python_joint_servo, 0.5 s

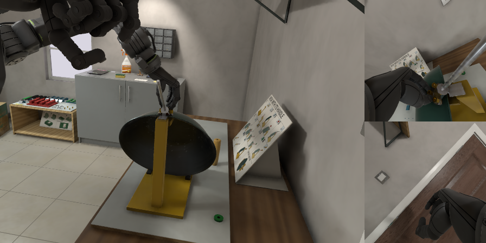R joints 84 63 -56 113 42 -65 50, 602 -280 509, 64 0 -77, 77 0 64, 11, tips 14 23 91, 14 56 92, 5 36 62, -8 34 55, -17 33 50. L joints 123 42 -124 107 72 -72 92, 564 214 315, 0 0 -100, -90 -44 0, 7, tips 12 -30 105, 17 -50 106, 3 -49 105, -10 -48 103, -23 -50 92. Torso joints 784. Base. Camera 701 -532 538, -11 94 -33, 99 15 8
right.servo_j([1.471, 1.102, -0.971, 1.976, 0.733, -1.131, 0.874])
right.gripper.move(0.011)
right.move_thumb(0.014, 0.023, 0.091)
right.move_index(0.014, 0.056, 0.092)
right.move_middle(0.005, 0.036, 0.062)
right.move_ring(-0.008, 0.034, 0.055)
right.move_little(-0.017, 0.033, 0.050)
left.servo_j([2.150, 0.739, -2.165, 1.870, 1.257, -1.250, 1.611])
left.gripper.move(0.007)
left.move_thumb(0.012, -0.030, 0.105)
left.move_index(0.017, -0.050, 0.106)
left.move_middle(0.003, -0.049, 0.105)
left.move_ring(-0.010, -0.048, 0.103)
left.move_little(-0.023, -0.050, 0.092)
torso.move(0.784)
base.move(0.000, 0.000, 0.000)

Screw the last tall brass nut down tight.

right.servo_j([1.473, 1.101, -0.970, 1.976, 0.733, -1.133, 0.874])
right.move_index(0.015, 0.055, 0.092)
right.move_little(-0.018, 0.033, 0.050)
left.servo_j([2.149, 0.867, -2.159, 1.892, 1.286, -0.993, 1.137])
left.gripper.move(0.000)
left.move_thumb(0.012, -0.035, 0.103)
left.move_index(0.017, -0.045, 0.105)
left.move_middle(0.003, -0.046, 0.105)
left.move_ring(-0.010, -0.041, 0.102)
left.move_little(-0.023, -0.042, 0.091)
